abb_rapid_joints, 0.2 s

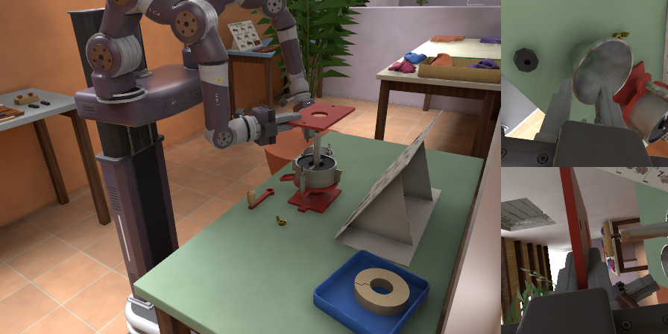R joints -12 29 74 77 -39 -90 89, 458 40 280, 63 78 0, 1 -2 -100, 12. L joints 43 36 60 70 72 33 -64, 400 347 115, 38 -35 -85, 63 -58 52, 29. Torso joints 839. Base. Camera 803 -874 622, -43 79 -44, 89 46 -4
T_ROB_R: MoveAbsJ [-11.9,28.9,73.9,76.6,-39.1,-89.5,89.1], vmax, fine, tool0;
T_ROB_R: g_MoveTo 12.3;
T_ROB_L: MoveAbsJ [42.9,35.5,60.1,70.4,72.2,32.9,-63.6], vmax, fine, tool0;
T_ROB_L: g_MoveTo 29.2;
Set_torso [838.9];
Set_base [0.0,0.0,0.0];

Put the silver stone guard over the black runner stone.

T_ROB_R: MoveAbsJ [-13.1,33.4,73.9,73.0,-39.3,-91.1,88.5], vmax, fine, tool0;
T_ROB_R: g_MoveTo 0.3;
